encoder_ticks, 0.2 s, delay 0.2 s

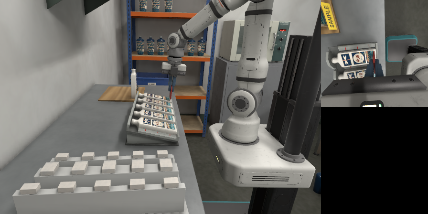R joints 35 -4 131 4 50 52, 345 -188 105, 8 1 -100, -100 -2 -8, 4. Torso joints 397. Base. Camera 405 809 383, -1 -94 -35, -100 0 2
2448,2000,3538,2089,2616,2635,4,397,0,0,2048

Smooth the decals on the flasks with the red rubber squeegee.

2315,2036,3460,2073,2655,2783,0,398,0,0,2048
